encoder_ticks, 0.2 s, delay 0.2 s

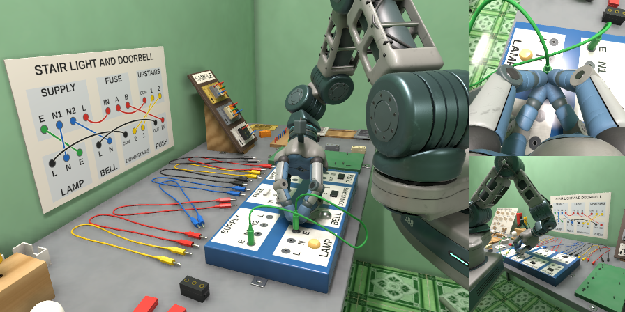R joints -13 106 38 119 -42 65 9, 339 -114 67, 32 69 -65, 45 -71 -54, 1, tips 0 -12 157, 13 0 159, 0 8 156, -9 0 157. Torso joints 572. Base. Camera 551 448 396, -16 -93 -33, -98 18 -5
1900,3250,2481,3396,1569,2785,2152,1,0,-12,157,13,0,159,0,8,156,-9,0,157,572,0,0,2048

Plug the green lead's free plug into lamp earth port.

1897,3251,2480,3397,1572,2781,2149,18,0,-19,158,18,0,157,0,17,157,-17,0,158,571,0,0,2048
